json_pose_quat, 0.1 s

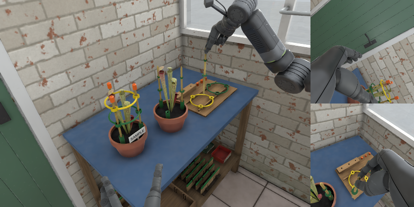R 630 -264 367, 36 23 -90, 54 -84 0, 0, tips 15 37 124, 16 55 126, 6 45 65, -10 42 57, -22 41 52. L 442 307 307, 81 -57 9, -58 -81 10, 96, tips 15 12 123, 21 -106 124, 4 -106 125, -13 -107 122, -28 -104 102. Base. Camera 189 447 679, 61 -55 -56, -71 -70 -9
{"right": {"position": [0.630, -0.264, 0.367], "rotation": [0.063, -0.935, -0.276, -0.212], "gripper": 0.000, "thumb": [0.015, 0.037, 0.124], "index": [0.016, 0.055, 0.126], "middle": [0.006, 0.045, 0.065], "ring": [-0.010, 0.042, 0.057], "little": [-0.022, 0.041, 0.052]}, "left": {"position": [0.442, 0.307, 0.307], "rotation": [0.256, 0.654, -0.173, 0.691], "gripper": 0.096, "thumb": [0.015, 0.012, 0.123], "index": [0.021, -0.106, 0.124], "middle": [0.004, -0.106, 0.125], "ring": [-0.013, -0.107, 0.122], "little": [-0.028, -0.104, 0.102]}, "base": [0.000, 0.000, 0.000]}

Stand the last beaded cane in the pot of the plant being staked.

{"right": {"position": [0.635, -0.264, 0.364], "rotation": [0.063, -0.936, -0.276, -0.211], "thumb": [0.015, 0.044, 0.122], "index": [0.017, 0.049, 0.123], "middle": [0.006, 0.045, 0.064], "ring": [-0.010, 0.042, 0.058], "little": [-0.021, 0.041, 0.053]}, "left": {"position": [0.446, 0.306, 0.305], "rotation": [0.257, 0.654, -0.173, 0.690]}, "base": [-0.004, 0.001, 0.000]}
